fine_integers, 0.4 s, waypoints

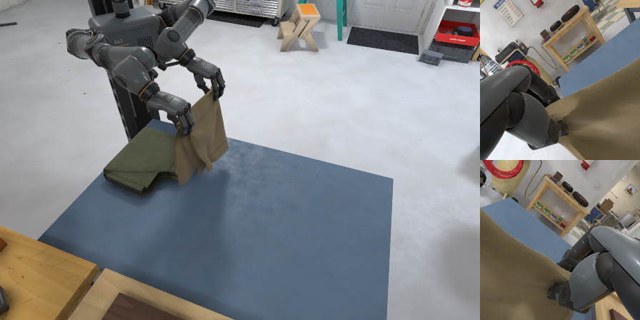R 831 -100 1088, 21 13 -97, 80 55 25, 2, tips 16 32 123, 24 50 125, 6 51 126, -13 47 121. L 721 61 1089, 21 15 -97, -78 -56 -26, 2, tips 13 -38 122, 24 -55 125, 6 -58 125, -13 -51 121. Base. Camera 1557 -397 1701, -59 40 -70, 56 83 0
83150,-10046,108833,13897,26591,3244,245,1628,3167,12327,2373,5009,12476,560,5116,12596,-1260,4743,12079,72145,6068,108874,-25868,13252,-1713,233,1294,-3786,12245,2422,-5530,12485,560,-5809,12544,-1291,-5083,12079,0,0,0

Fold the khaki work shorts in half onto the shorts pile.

83431,-10203,108109,13916,26540,3229,0,2240,7222,10294,2170,2470,11070,560,3535,11691,-1283,4808,12130,71893,5651,107899,-25899,13134,-1688,0,2181,-7506,10213,2228,-3190,11318,560,-4401,11805,-1212,-4543,11810,0,0,-1
